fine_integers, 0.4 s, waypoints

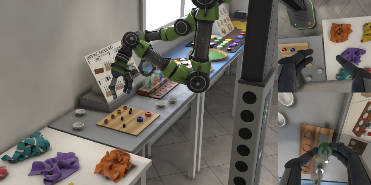R 619 -263 145, 4 0 -100, 96 27 4, 27, tips 0 -23 145, 12 20 146, -12 22 147. L 388 399 312, 0 0 -100, 17 99 0, 59, tips 0 38 145, 12 -38 146, -12 -38 146. Base. Camera -435 1652 968, 46 -79 -40, -87 -50 -1
61932,-26290,14529,18706,24778,375,2673,0,-2307,14522,1152,1976,14577,-1152,2176,14680,38795,39909,31235,-2648,-31283,-28,5894,0,3836,14545,1151,-3768,14647,-1151,-3768,14647,0,0,0

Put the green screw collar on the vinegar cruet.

61990,-26219,14400,28626,12123,177,1213,0,-1187,14209,1151,1246,14350,-1152,1232,14419,38809,39905,31237,-2648,-31284,-30,5933,0,3839,14516,1152,-3804,14656,-1152,-3804,14656,2,2,1
